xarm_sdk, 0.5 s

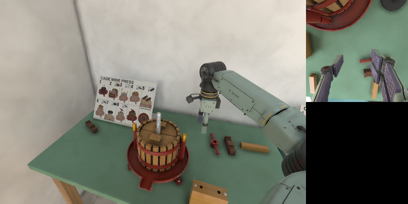R 791 -37 199, 0 -4 -100, 100 7 0, 58. Base. Camera 242 27 615, 82 26 -51, 30 -95 0
arm.set_servo_cartesian([791.4, -37.2, 199.4, -179.8, 2.2, 94.1])
arm.set_gripper_position(408)
base.move(0.0, 0.0, 0.0)

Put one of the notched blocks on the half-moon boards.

arm.set_servo_cartesian([809.7, -90.3, 168.5, -180.1, 13.1, 129.4])
